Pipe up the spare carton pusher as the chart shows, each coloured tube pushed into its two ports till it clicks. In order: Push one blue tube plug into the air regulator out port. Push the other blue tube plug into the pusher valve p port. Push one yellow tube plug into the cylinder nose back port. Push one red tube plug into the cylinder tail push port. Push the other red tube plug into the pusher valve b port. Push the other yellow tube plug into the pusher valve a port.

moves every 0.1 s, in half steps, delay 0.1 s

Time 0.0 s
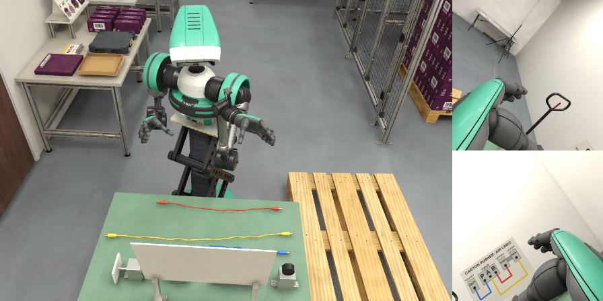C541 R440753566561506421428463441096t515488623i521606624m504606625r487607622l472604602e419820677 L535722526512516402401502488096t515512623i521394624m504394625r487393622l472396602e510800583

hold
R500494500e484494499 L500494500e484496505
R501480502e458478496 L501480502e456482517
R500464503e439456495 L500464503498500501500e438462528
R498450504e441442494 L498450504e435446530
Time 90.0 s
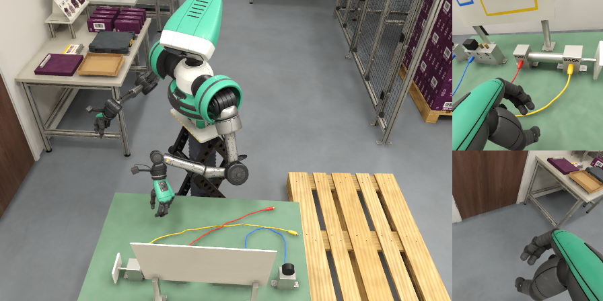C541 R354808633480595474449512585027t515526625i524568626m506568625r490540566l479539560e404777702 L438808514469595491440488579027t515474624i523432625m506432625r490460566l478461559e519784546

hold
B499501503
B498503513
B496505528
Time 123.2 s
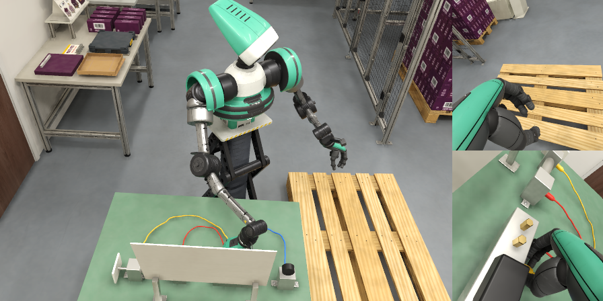C541 R520829466520598498403520513008t512538623i523560625m505561624r490543556l478541551e489765534 L638808583507595468418488444027t515474624i523432625m506432625r490460566l478461559e610784665

hold
R499498491
R500498500
R499498506
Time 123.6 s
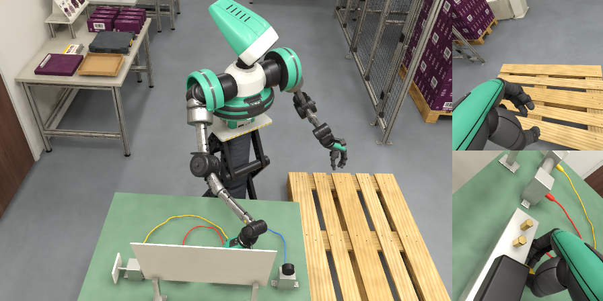C541 R519829466520598497403521513008t512537623i523560625m505561624r490543556l478541551e488766534 L638808583507595468418488444027t515474624i523432625m506432625r490460566l478461559e610784665

R500500510
hold
R500500507t504525489m500489495
hold
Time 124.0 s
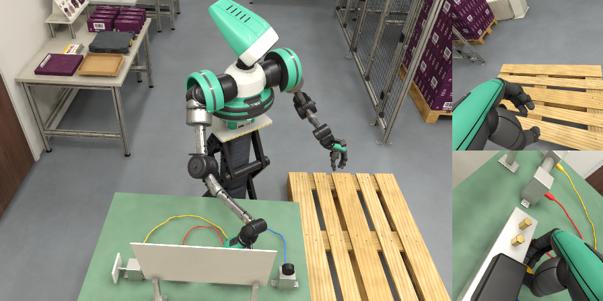C541 R520829467521598496403521513008t513537623i523560625m506561624r490543556l478541551e486767535 L638808582507595469418488444027t515474624i523432625m506432625r490460566l478461559e610784665

hold
hold
R500500503t501513496i499493498m499494498
R500498500t499500500i500499500m499500500
R500498500t500499500i500501500m500501500
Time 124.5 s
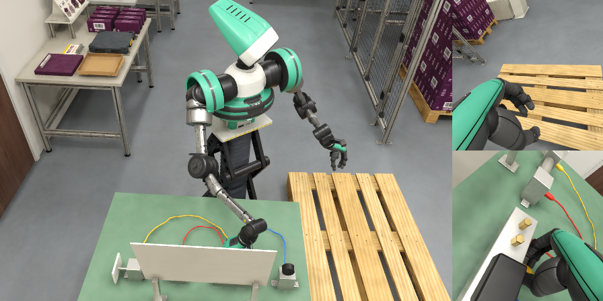C541 R519829467520598496403521513009t513536624i523560625m506561625r490543556l478541551e486767535 L638808583507595469418488444027t515474624i523432625m506432625r490460566l478461559e610784665

Rt500499500i500502500m501502500
Rt501499500i500502500m501502500
R498498501t500498500i500503500m500503500
R498484507t501492500i500506500m500506500r500499502l500499501
R497466512i500504500m500504500r500497504l501498505
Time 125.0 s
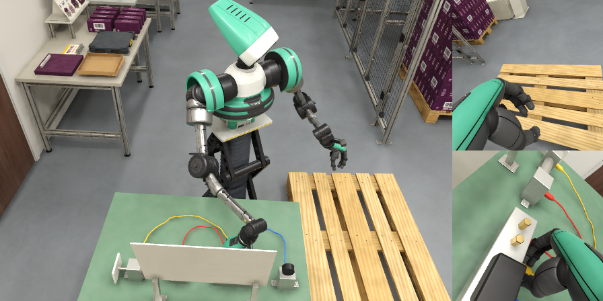C541 R519828467520598497403521513015t513534624i523564625m506565625r490543556l478541551e486767535 L638808583507595468418488444027t515474624i523432625m506432625r490460566l478461559e610784665

R497446522497490502500t501494500i500503500r500498506e457506502
R496438532494480505500l500499503e442508505
R498440541489472505500t501499501l500500502e431500504
R501446549489466505500r500500502l500500502e424480494
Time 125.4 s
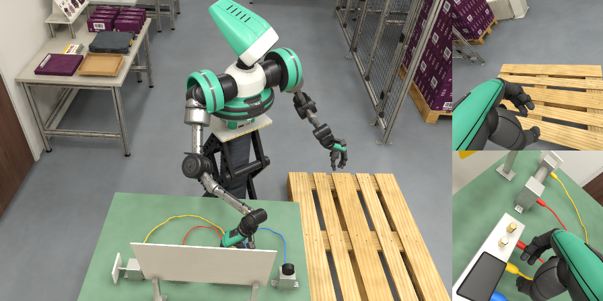C541 R519819471519598495402519506026t514527624i523568625m507568625r490540562l479539556e479768535 L638808583507595468418488444027t515474624i523432625m506432625r490460566l478461559e610785665

R502458558490464507500r500500502e422470492
R504470564490464507500r500500502l500500502e432472495
R505482568489464505500r500500502e444482504
R506488570489464505500e451488508
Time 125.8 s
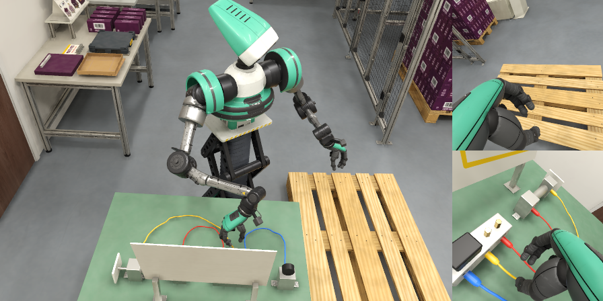C541 R519809483516598490403514478026t515526625i523568625m507568625r490540564l478539558e461763535 L638808583507595468418488444027t515474624i523432625m506432625r490460566l478461559e610784665

R506492572490464507500l501500501
R507494571489464508500
R506496570489464505500
R506498562491468504500
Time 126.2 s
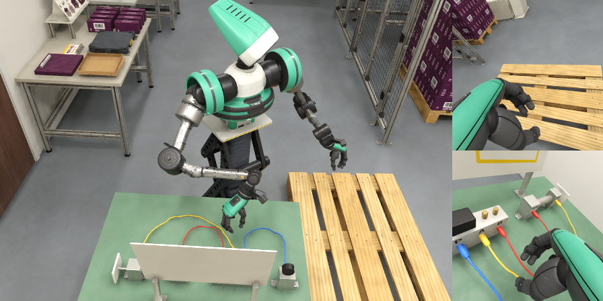C541 R521808497514598485412506453026t515526625i523568625m507568625r490540566l479539559e454762538 L638808583507595468418488444027t515474624i523432625m506432625r490460566l478461559e610784665

R504498539495480504500
R502500516
hold
R502500499500500500500
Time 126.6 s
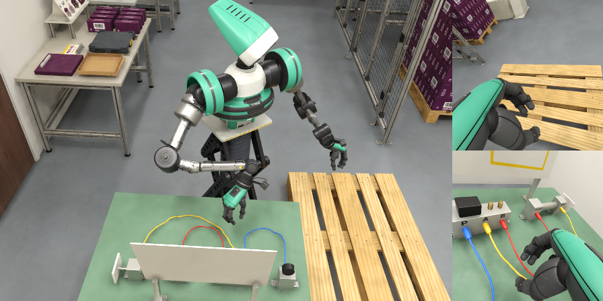C541 R521808504514598484418502443026t515526625i523568625m507568625r490540566l479539559e452762538 L638808583507595468418488444027t515474624i523432625m506432625r490460566l478461559e610784665

hold
hold
hold
hold
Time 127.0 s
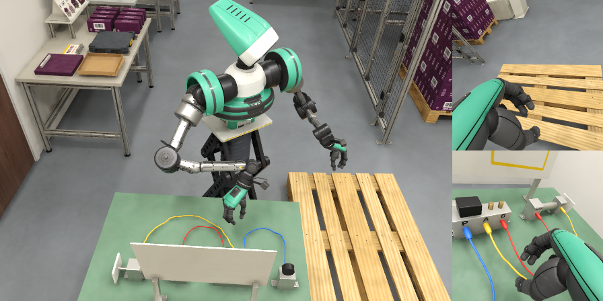C541 R521808504514598483418502443026t515526625i523568625m507568625r490540566l479539559e452762538 L638808583507595468418488444027t515474624i523432625m506432625r490460566l478461559e610784665

hold
hold
hold
hold
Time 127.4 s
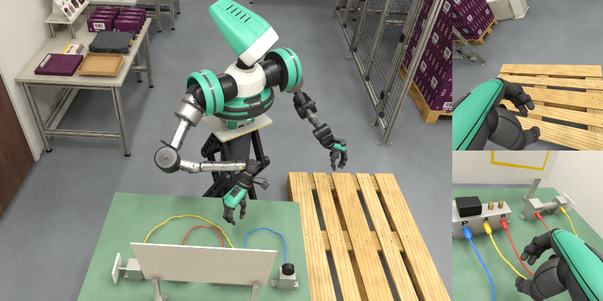C541 R521808504514598484418502443026t515526625i523568625m507568625r490540566l479539559e452762538 L638808583507595468418488444027t515474624i523432625m506432625r490460566l478461559e610784665

done
